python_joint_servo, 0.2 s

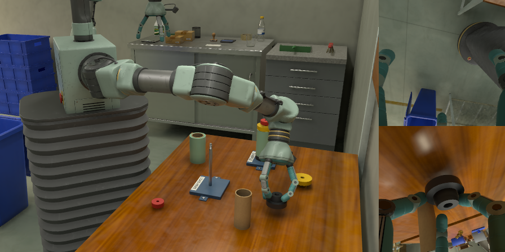R joints 104 58 -131 82 -130 111 -98, 424 -561 59, -34 -42 -84, -1 -89 45, 39, tips 0 -33 146, 26 19 146, -16 9 142. L joints -11 135 25 104 -78 105 -96, 383 354 375, 0 0 -100, 0 -100 0, 142, tips 0 82 147, 71 -41 147, -71 -41 147. Torso joints 366. Base. Camera -135 -1364 635, 34 87 -36, 93 -37 -1
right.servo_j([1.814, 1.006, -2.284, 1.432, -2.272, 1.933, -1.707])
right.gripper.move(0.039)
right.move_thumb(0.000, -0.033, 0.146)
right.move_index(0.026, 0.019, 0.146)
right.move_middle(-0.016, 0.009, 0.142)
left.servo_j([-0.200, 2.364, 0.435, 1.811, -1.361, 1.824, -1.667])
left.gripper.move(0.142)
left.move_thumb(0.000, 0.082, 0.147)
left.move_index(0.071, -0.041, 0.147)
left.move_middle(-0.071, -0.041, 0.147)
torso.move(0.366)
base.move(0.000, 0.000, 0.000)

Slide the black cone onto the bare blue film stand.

right.servo_j([1.983, 1.050, -2.287, 1.651, -2.345, 2.163, -1.698])
right.gripper.move(0.025)
right.move_thumb(0.000, -0.022, 0.143)
right.move_index(0.018, 0.004, 0.142)
